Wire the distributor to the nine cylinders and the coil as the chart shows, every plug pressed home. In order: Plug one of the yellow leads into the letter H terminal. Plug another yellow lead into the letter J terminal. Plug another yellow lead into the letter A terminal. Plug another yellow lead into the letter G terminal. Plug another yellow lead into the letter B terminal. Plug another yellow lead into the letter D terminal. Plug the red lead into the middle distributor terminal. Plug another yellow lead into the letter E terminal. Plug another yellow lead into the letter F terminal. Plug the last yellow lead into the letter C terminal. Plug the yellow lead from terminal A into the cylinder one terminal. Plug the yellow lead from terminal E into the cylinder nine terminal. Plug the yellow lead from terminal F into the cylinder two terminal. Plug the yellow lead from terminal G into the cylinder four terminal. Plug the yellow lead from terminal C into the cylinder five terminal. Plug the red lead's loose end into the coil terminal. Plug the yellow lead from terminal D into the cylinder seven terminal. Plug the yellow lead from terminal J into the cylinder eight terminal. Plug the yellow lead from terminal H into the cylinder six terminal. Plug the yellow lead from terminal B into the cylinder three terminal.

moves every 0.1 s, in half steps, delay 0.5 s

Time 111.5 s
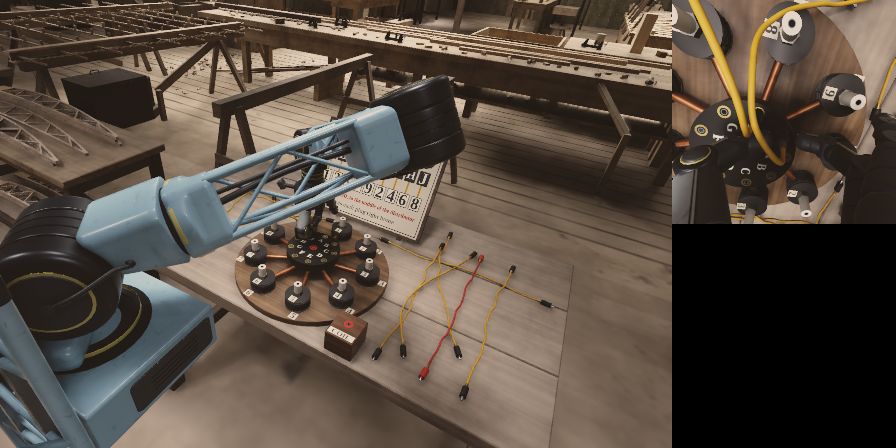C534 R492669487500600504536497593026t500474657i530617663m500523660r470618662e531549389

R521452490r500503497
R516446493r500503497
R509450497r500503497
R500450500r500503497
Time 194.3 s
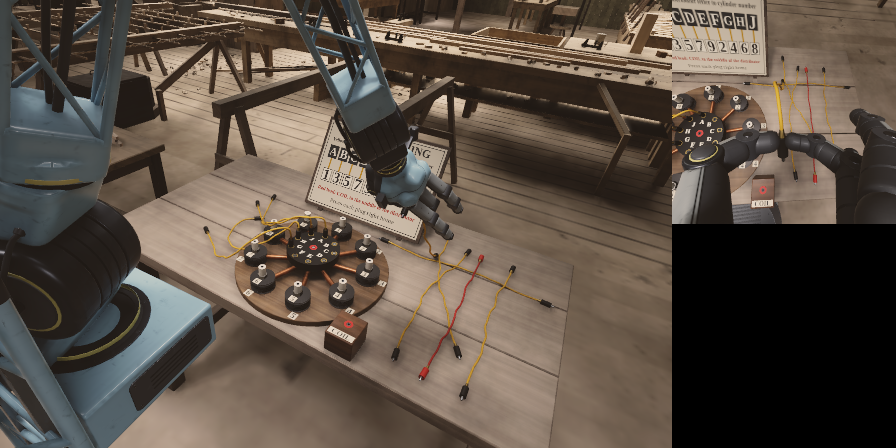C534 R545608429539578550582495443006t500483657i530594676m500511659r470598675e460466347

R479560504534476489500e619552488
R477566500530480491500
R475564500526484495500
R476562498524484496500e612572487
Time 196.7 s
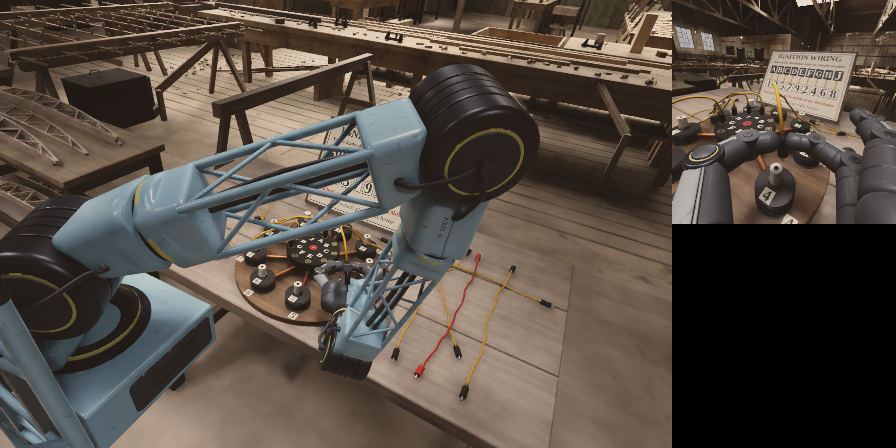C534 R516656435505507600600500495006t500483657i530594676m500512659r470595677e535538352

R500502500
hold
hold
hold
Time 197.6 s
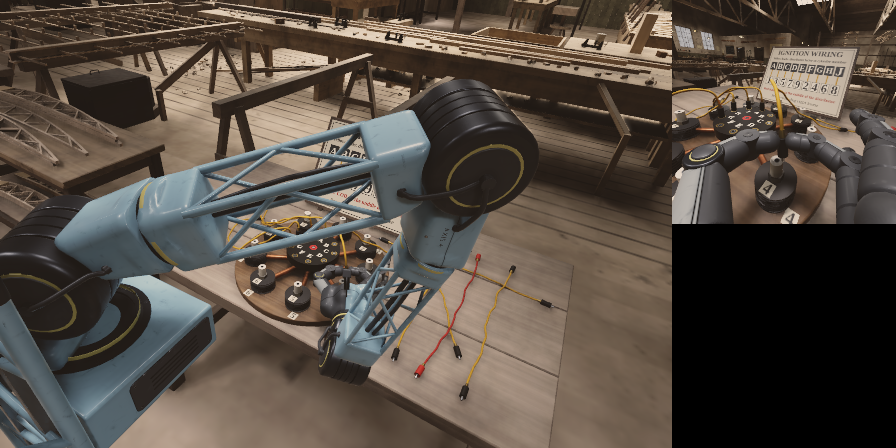C534 R516660435505507600600500495006t500483657i530594676m500512659r470595677e537542352

R499506501
R500510500
R500512500
R500514500
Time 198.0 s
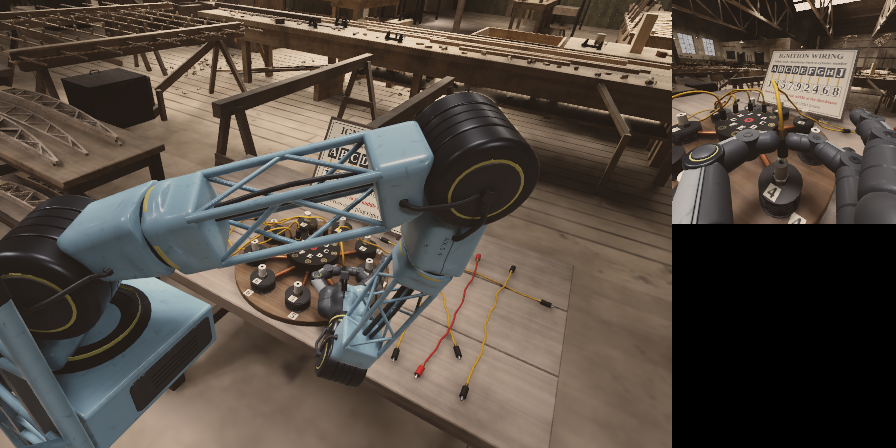C534 R514660436505504600600502495006t500483657i530594676m500512659r470595677e538545352

R501518499
R501514499
R499514499
hold
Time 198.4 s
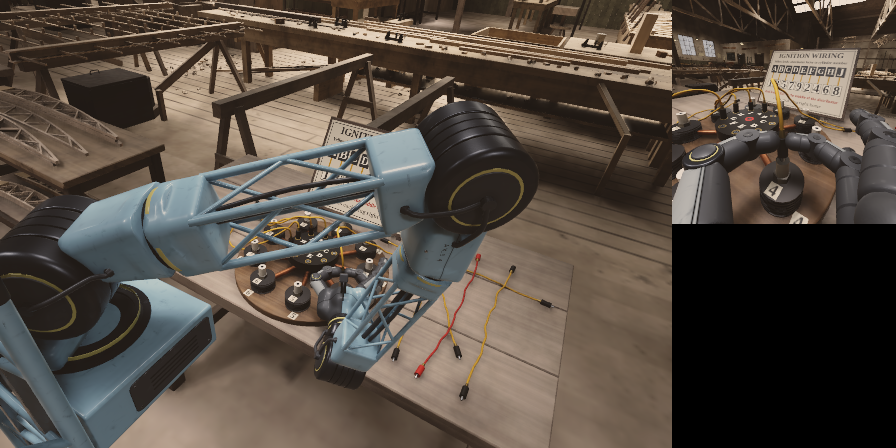C534 R514662436505503600600502495006t500483657i530594676m500512659r470595677e539548352

hold
hold
hold
hold
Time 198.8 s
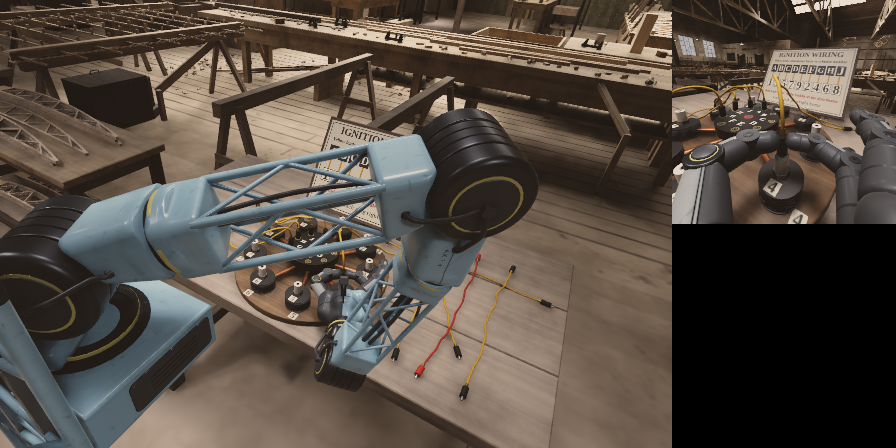C534 R514663436505503600600502495006t500483657i530594676m500512660r470595677e539550352

R499504501t500513492m500481489
R499500501t500505497m500492496
Rt500499500m500499500
Rm500501500
R499500501494500500500t500499500
R499500501486500500500t500499500m500501500
R499500501479500501500t500497500i500504498m500503500r500504498
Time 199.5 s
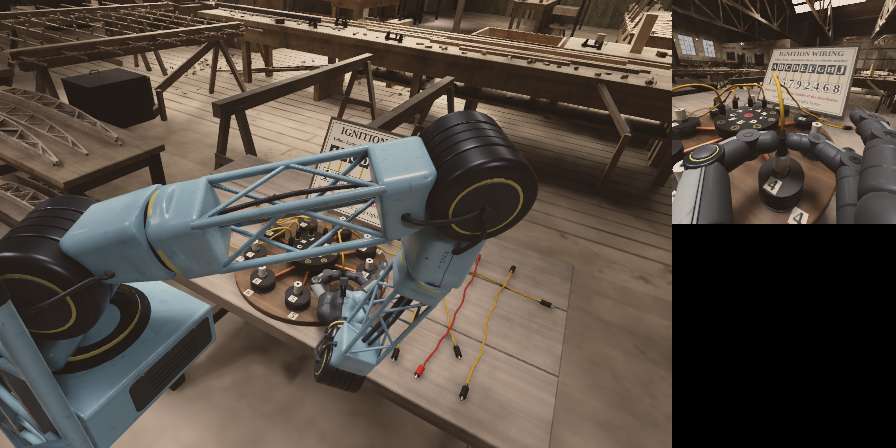C534 R514664436505504600600502495006t500483657i530594676m500512660r470595677e540550352

R500500503473500501500t500493501i500511495m500508500r500511494
R500500503467500501500t500490501i500519490m500513500r500517491
R500498503462500501500t500493501i500517490m500510500r500518489
R501498501455500502500i500515490m500505500r500515490
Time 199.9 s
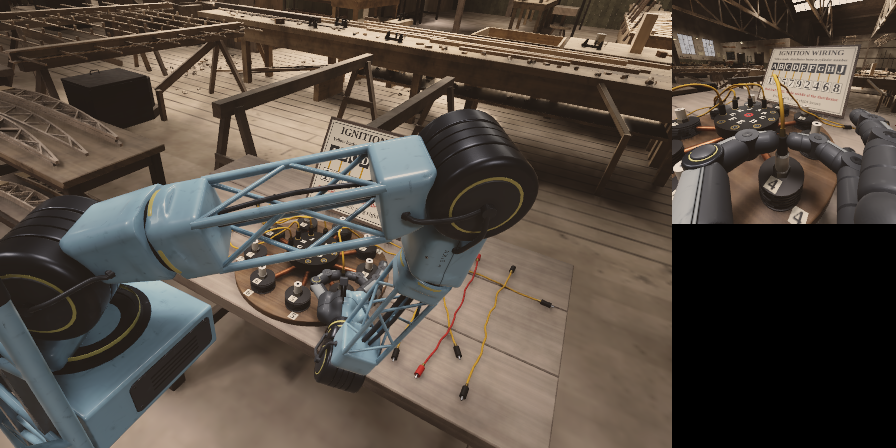C534 R514664436505504600600502495008t500482657i530594676m500513660r470595677e539549352

R501500501450500503500t500499500i500512491r500511491
R500500503448498500500i500509493m500499500r500510491
R500500503445498500500i500507495r500508493
R500498503443500502500r500505496
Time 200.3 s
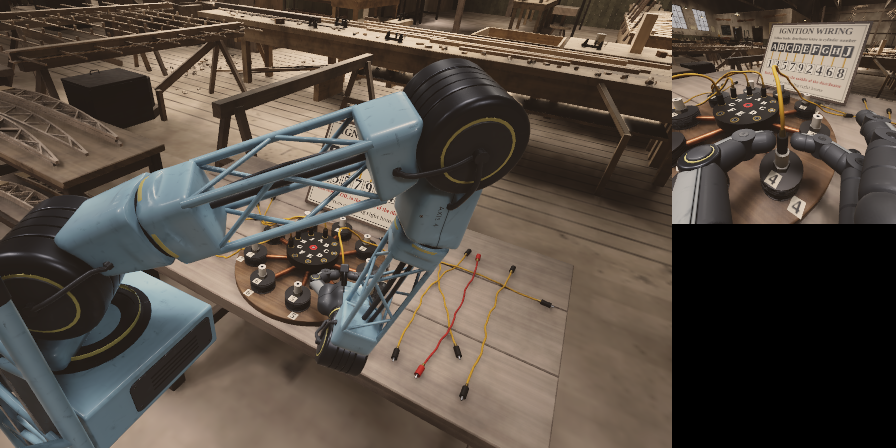C534 R514665436505524597600501495020t500477657i530604671m500520660r470605672e534535358

R500498503443500502500r500503497
R500498503445500500500r500503497
R500500503448500500500
R501498501462500501500
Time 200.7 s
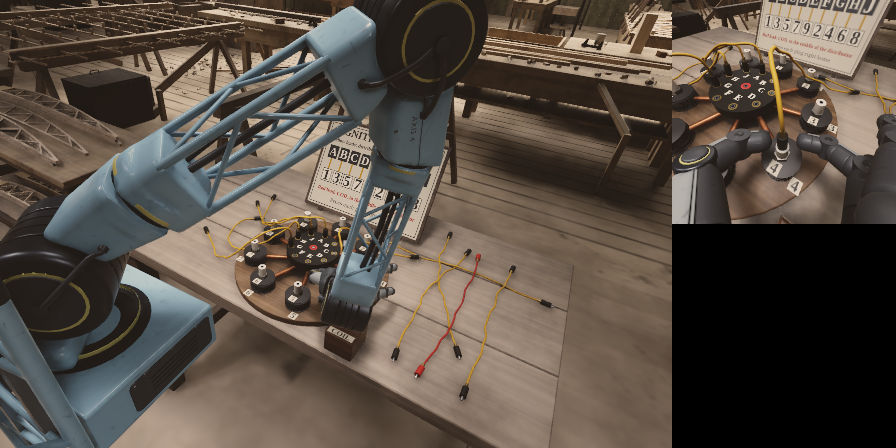C534 R514666436503554584600501495029t500473657i530621660m500525660r470619662e518512370

R503498500477500500500
R503500500486498500500
R499502501489498500500
R497502500490500501500
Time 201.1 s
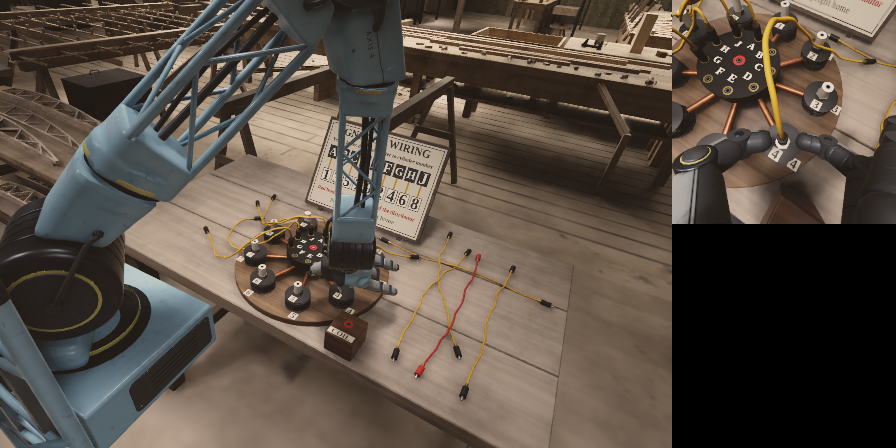C534 R514667436502582557600501495029t500473657i530625657m500525660r470622659e499495381

R499502499490500501500
R507500502492500497500e530510460
R513500504493502496500
R506500503492500500500
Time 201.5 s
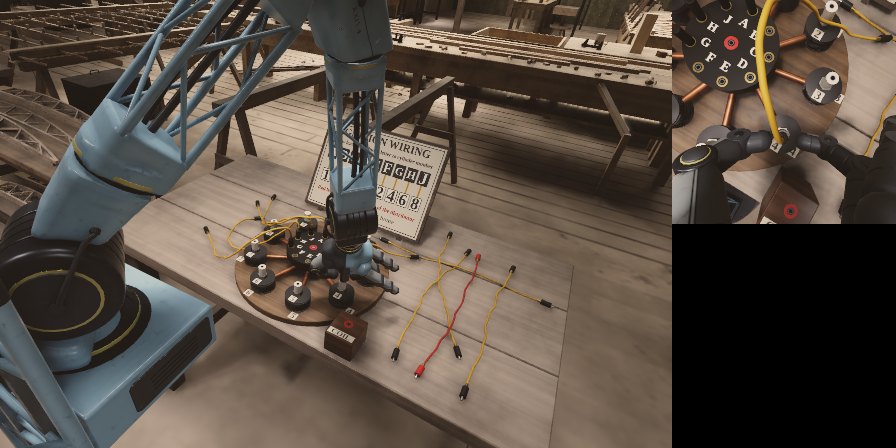C534 R514667435501592539600501495029t500473657i530625657m500525660r470624657e495492381

R494500500489498503500e535520453
R496500496479500504500
R494500503470500504500
R499500504469500502500
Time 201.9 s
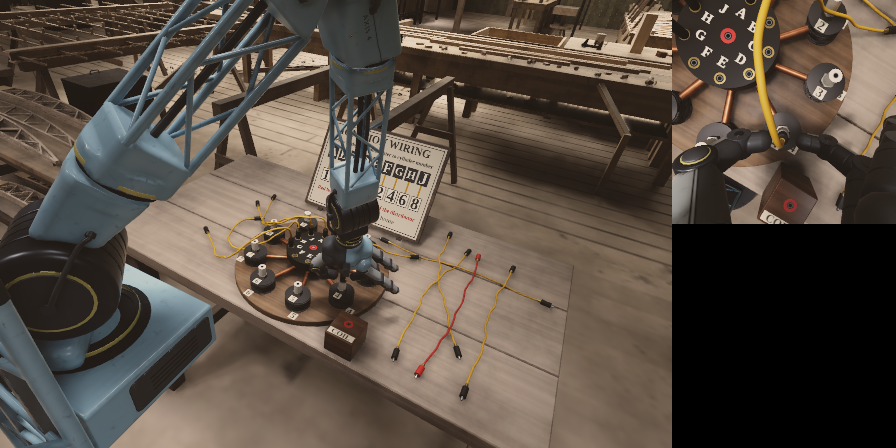C534 R515667435502594533600500495028t500473657i530625657m500525660r470624657e499493375

R503500500473500501500e508514526
R500502500479500501500
R497500503483498500500
hold
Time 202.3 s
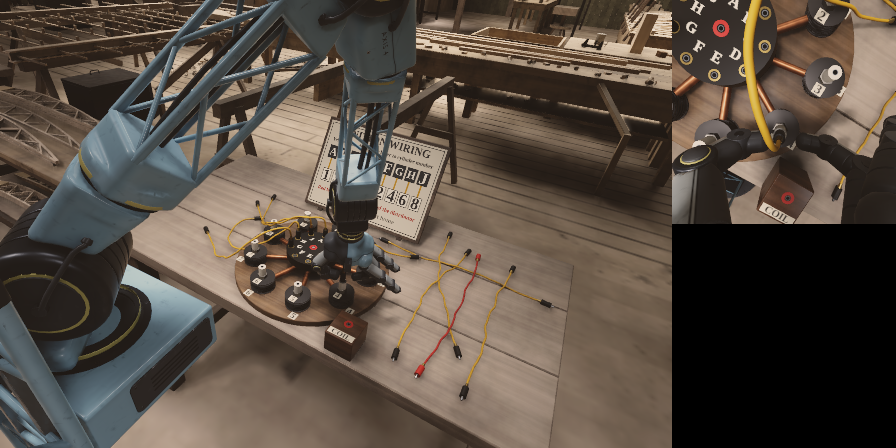C534 R515667435501597523600500494028t500473657i530625657m500525660r470624657e505496368

R500500500497500500500
hold
hold
R497500500t500502501m500498500
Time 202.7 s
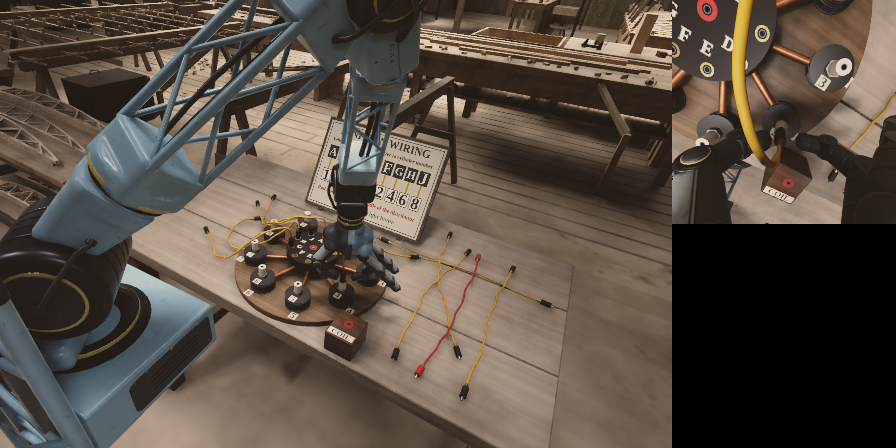C534 R515667435500600504600500494028t500473657i530625657m500525660r470624657e508500371

R494500500t500505501m500495500
hold
Rt500504500m500495500
Rt500503500m500495500
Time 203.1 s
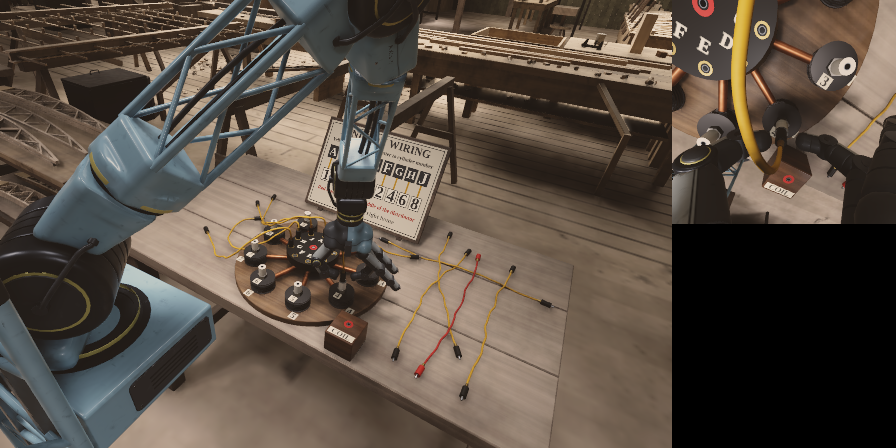C534 R515667435500600500600500495028t500473657i530625657m500525660r470624657e508501373

Rt500503500m500495500
Rt500503500m500495500
Rt500504499m500495500
Rt500504499m500499500
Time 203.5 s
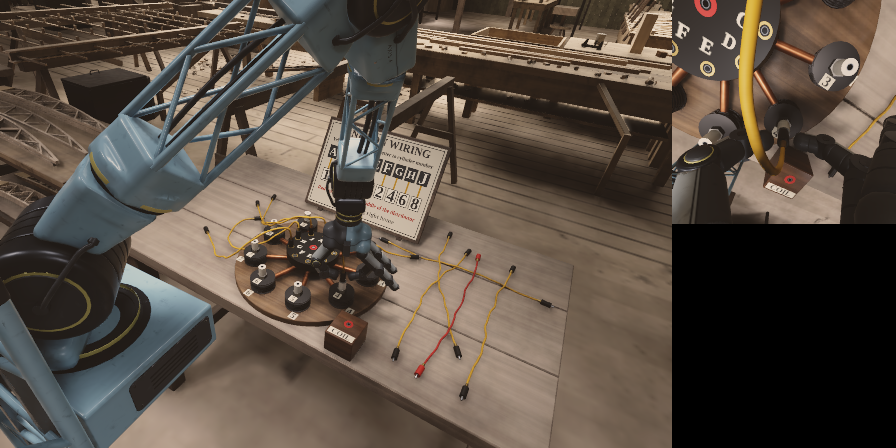C534 R514667435500600500600500495022t500476658i530625657m500521660r470624657e508500373

Rt500502498m500496498
Rt500508495i500496503m500486492r500495504
Rt500514491i500493506m500476484r500493506
R500498500t500516490i500493506m500474482r500492506
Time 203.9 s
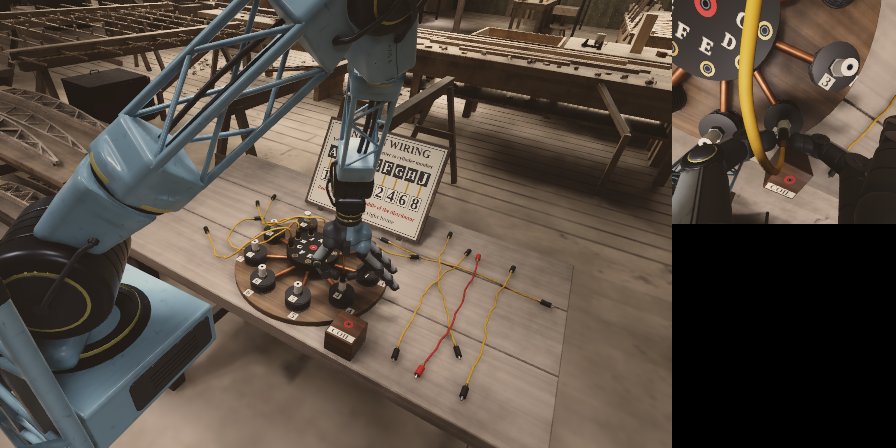C534 R514667435500600500600500495013t500480659i530625657m500515660r470624657e508500373

Rt500516491i500492506m500474483r500492506
Ri500492506r500492506
Ri500492506r500492505
R499494501i500492505m500473482r500492505
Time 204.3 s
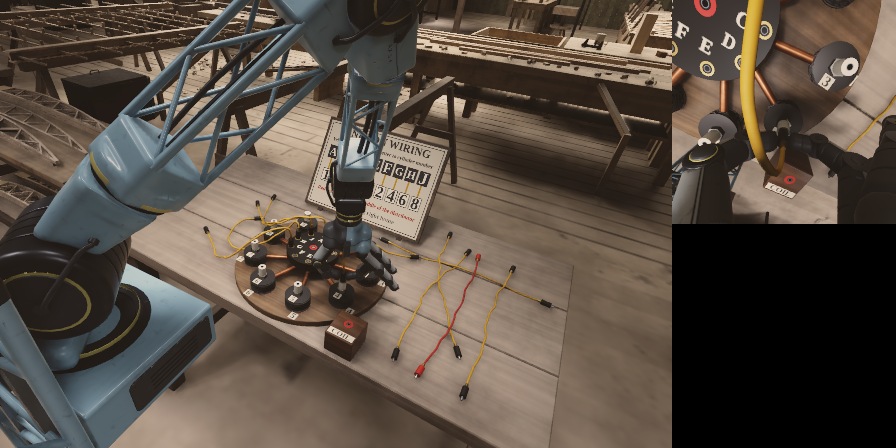C534 R514667435500600500600500495009t500481657i530622659m500514660r470622659e508500373

R497492500i500492505r500492505
R497488500i500493504r500492505
R499482501i500492504m500473481r500492505
R499478501r500491504
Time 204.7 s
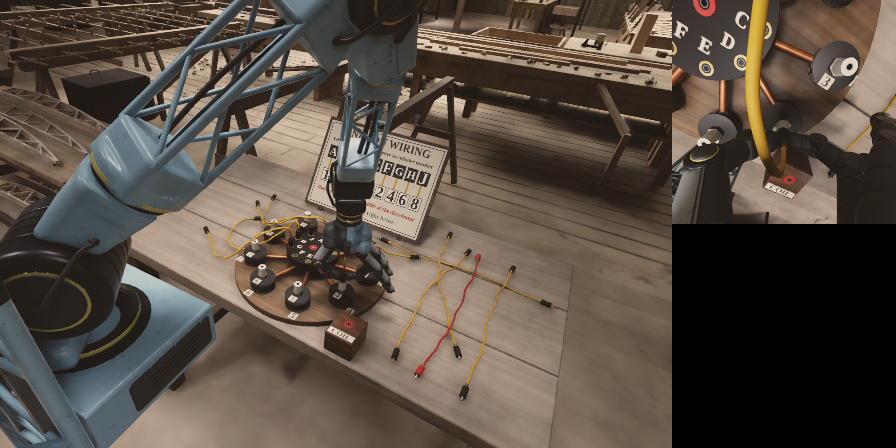C534 R514667435500600500600500495008t500483657i530613666m500513660r470613666e508500373

R499472499i500494503
R499466499i500494503r500495502
R500458500
R500446503
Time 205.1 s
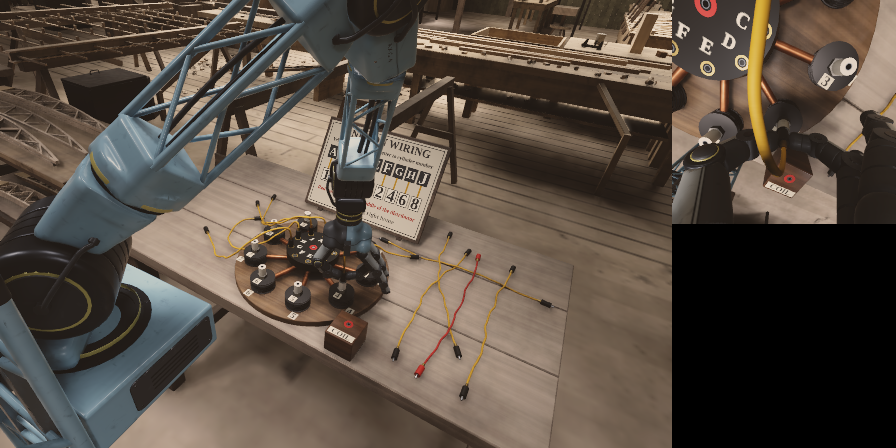C534 R514667435500600500600500495008t500483658i530604672m500513660r470603672e508500373

R500436503499504501500e469468471
R498430510499510501500e464464477
R497428520500520500500
R497434534500532500500
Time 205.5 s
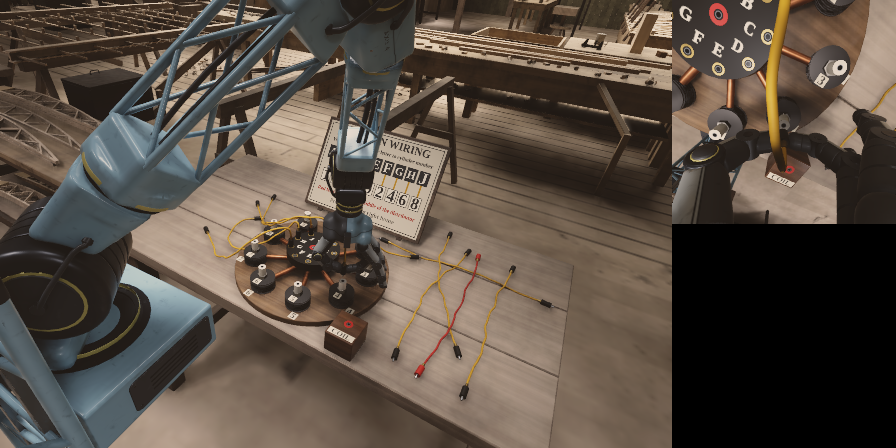C534 R514660435500600500600500495007t500483657i530597676m500513660r470595676e506497369

R496442545500544500500
R495456558501554501500
R493468565501558501500
R492482569499560501500
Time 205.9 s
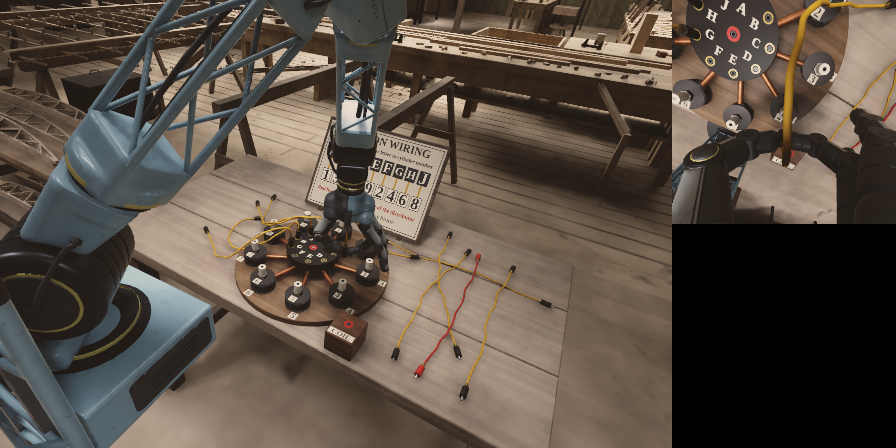C534 R514646437500600500599500489007t500483657i530595676m500513660r470594676e499490364

R493494573500562500500
R492504575500564500500e485510568
R492510572501564499500e485512570
R492518569501564499500e486516569
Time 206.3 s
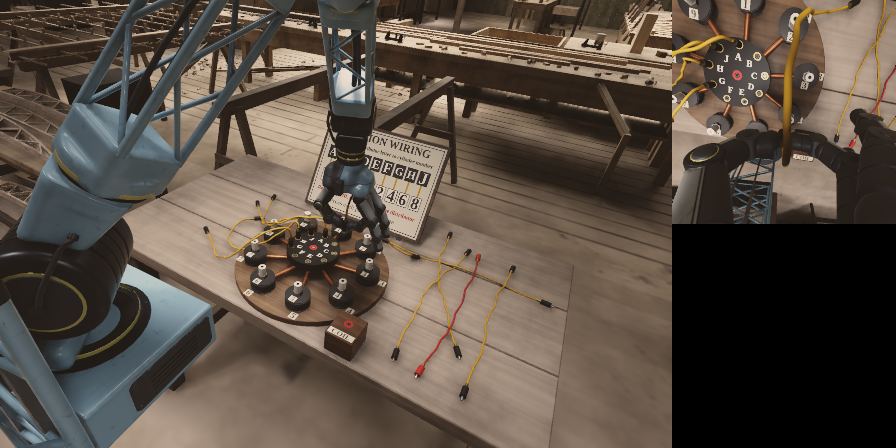C534 R513636445501600500592500461007t500483657i530595676m500513660r470594676e492485366

R493526562501562499500e492522563
R495534549501554499500e508530548
R496538537501542499500e526534530
R500550520501526499500e536538520
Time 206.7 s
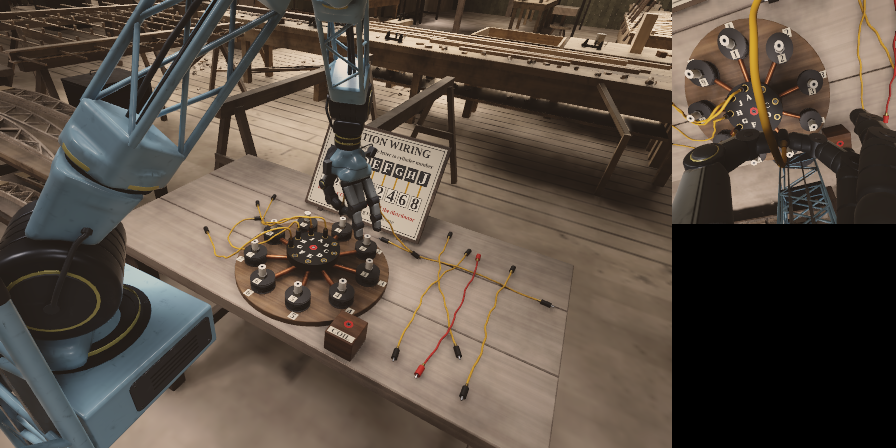C534 R512634460500600499564500424007t500483657i530595676m500513660r470594676e489486379

R500560508
R499564501
R499558501t500515492m500473480
R500550500
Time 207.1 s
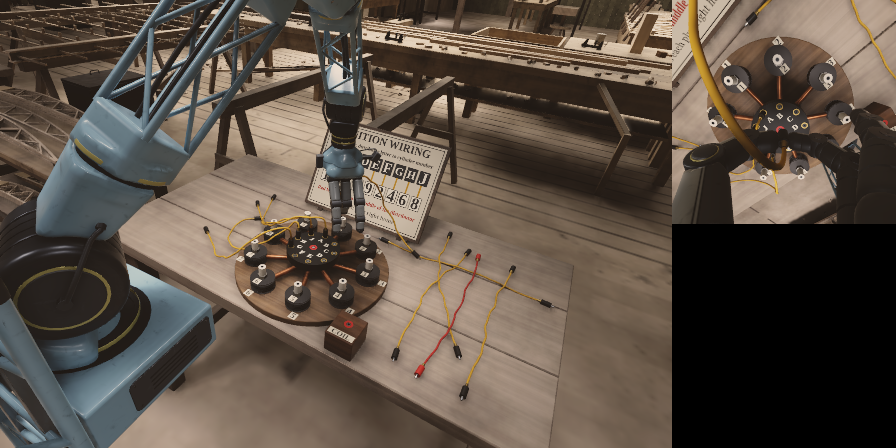C534 R510640475500600499521499402007t500483657i530595676m500513660r470594676e488491392

R501540499
R500530497
R500520500
R500512500500502500500
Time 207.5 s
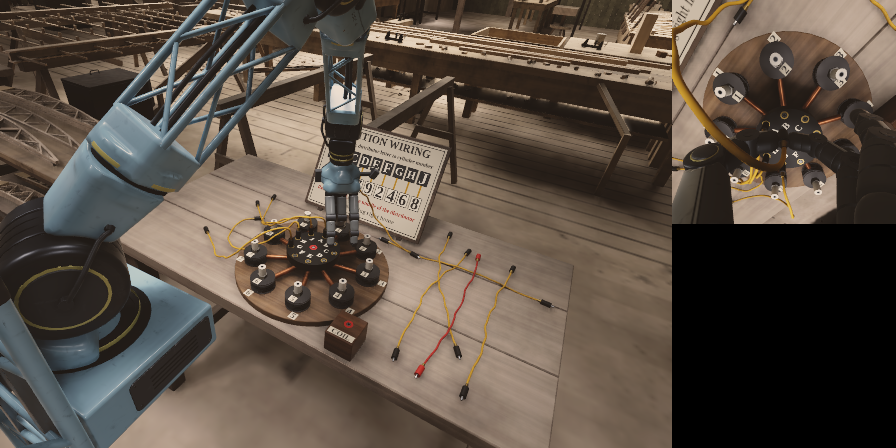C534 R510653477500600499513499401007t500483657i530595676m500513660r470594676e495499398

R500508500
R500506500
hold
hold
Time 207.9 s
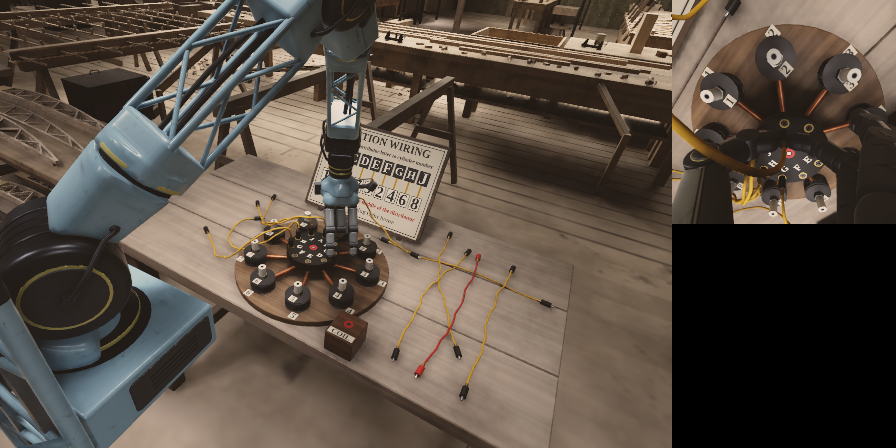C534 R510661477500600500513500401007t500483657i530595676m500513660r470594676e497504401

hold
hold
hold
hold
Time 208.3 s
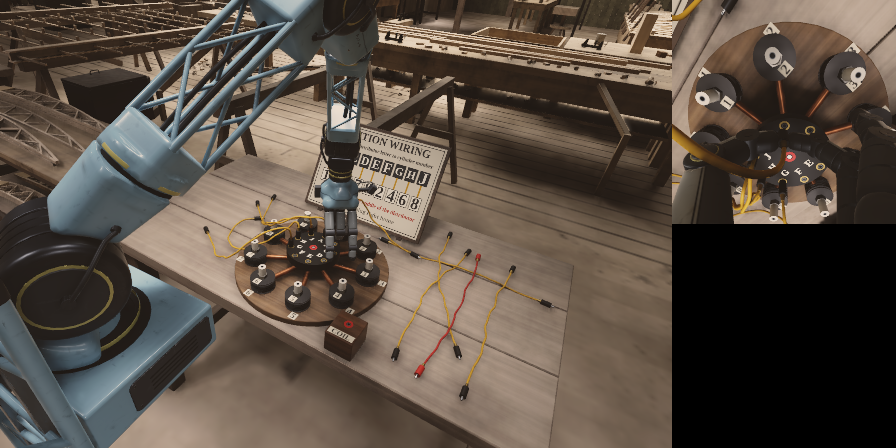C534 R510663477500600500512500401007t500483657i530595676m500513660r470594676e498506403

R497506497499500496500
R496510496496500490500
R496514499496500490500
R497514500
R500512497500500497500
R500508497
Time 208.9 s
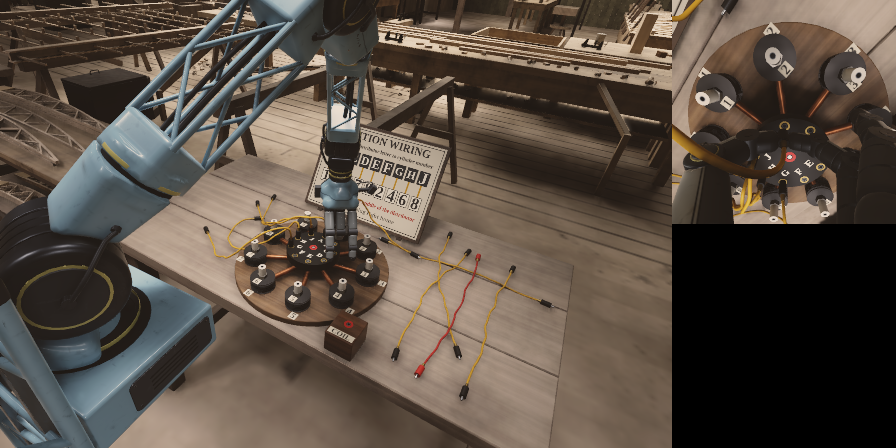C534 R510663477500600500512500401007t500483657i530595676m500513660r470594676e498506403

R497508500
R500510500
R503514500
R500514500
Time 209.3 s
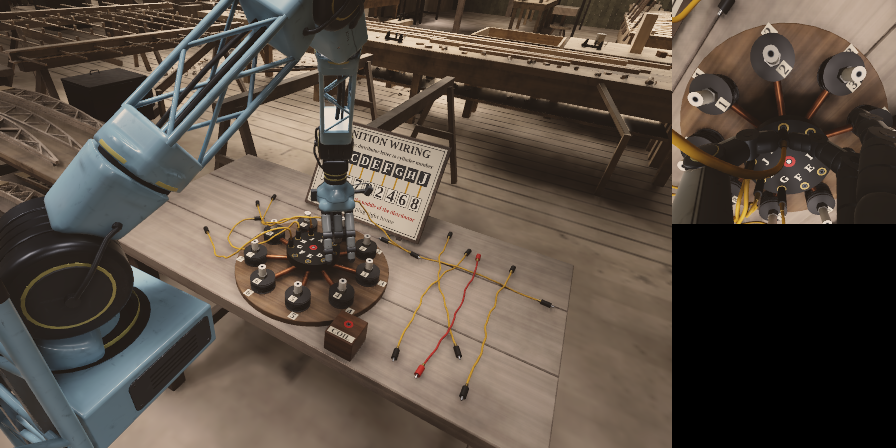C534 R509666476506600497512497401007t500483657i530595676m500513660r470594676e494505407

R500514500
R500516500
R500516500
hold
